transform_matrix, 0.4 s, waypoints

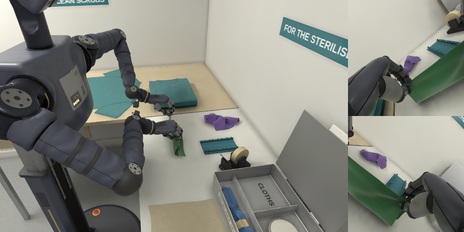R 444 151 946, 43 16 -89, 82 33 46, 0, tips 16 39 123, 21 53 125, 4 54 125, -13 49 122, -27 51 110. L 398 346 946, 46 4 -89, -88 -8 -46, 1, tips 15 -41 122, 21 -56 124, 4 -57 124, -13 -53 122, -28 -55 109. Base. Camera 496 -663 1611, -6 83 -56, 100 6 -1
right matrix: -0.367 0.823 0.433 0.444 0.930 0.329 0.163 0.151 -0.008 0.462 -0.887 0.946; gripper: 0.000; thumb: 0.016 0.039 0.123; index: 0.021 0.053 0.125; middle: 0.004 0.054 0.125; ring: -0.013 0.049 0.122; little: -0.027 0.051 0.110
left matrix: 0.087 -0.884 0.458 0.398 -0.996 -0.078 0.040 0.346 0.000 -0.460 -0.888 0.946; gripper: 0.001; thumb: 0.015 -0.041 0.122; index: 0.021 -0.056 0.124; middle: 0.004 -0.057 0.124; ring: -0.013 -0.053 0.122; little: -0.028 -0.055 0.109
base: 0.000 0.000 0.000

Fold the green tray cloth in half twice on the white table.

right matrix: -0.367 0.795 0.483 0.426 0.930 0.314 0.189 0.147 -0.001 0.519 -0.855 0.930; thumb: 0.016 0.042 0.122; index: 0.020 0.049 0.124; middle: 0.004 0.053 0.124; ring: -0.013 0.050 0.122; little: -0.027 0.052 0.110
left matrix: 0.087 -0.852 0.516 0.380 -0.996 -0.076 0.043 0.341 0.003 -0.518 -0.856 0.930; gripper: 0.000; thumb: 0.015 -0.042 0.122; index: 0.021 -0.055 0.124
